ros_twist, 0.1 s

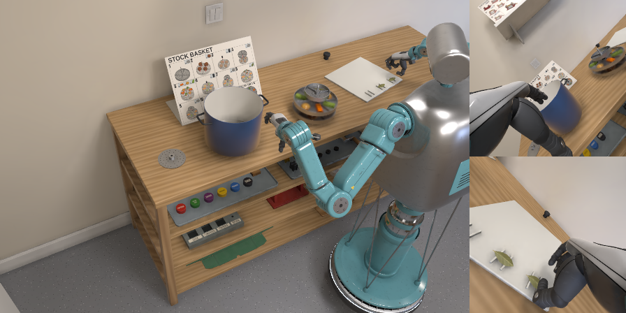R 579 -394 904, 3 1 -100, 99 13 3, 20, tips 17 23 107, 17 71 108, 6 44 74. L 292 520 1092, 34 -6 -94, -92 16 -34, 96, tips 15 12 123, 21 -106 124, 4 -106 125. Base. Camera -630 1244 2128, 61 -37 -70, -49 -87 3

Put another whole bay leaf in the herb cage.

right_twist: {linear: {x: 0.000, y: -0.017, z: -0.106}, angular: {x: 0.00, y: 0.00, z: 0.00}}
right_gripper: {position: 0.020}
right_thumb: {thumb_x: 0.000, thumb_y: 0.000, thumb_z: 0.000}
right_index: {index_x: 0.000, index_y: 0.000, index_z: 0.000}
right_middle: {middle_x: 0.000, middle_y: 0.000, middle_z: 0.000}
left_twist: {linear: {x: 0.000, y: 0.000, z: 0.000}, angular: {x: 0.00, y: 0.00, z: 0.00}}
left_gripper: {position: 0.096}
left_thumb: {thumb_x: 0.000, thumb_y: 0.000, thumb_z: 0.000}
left_index: {index_x: 0.000, index_y: 0.000, index_z: 0.000}
left_middle: {middle_x: 0.000, middle_y: 0.000, middle_z: 0.000}
cmd_vel: {linear: {x: 0.000, y: 0.000}, angular: {z: 0.00}}
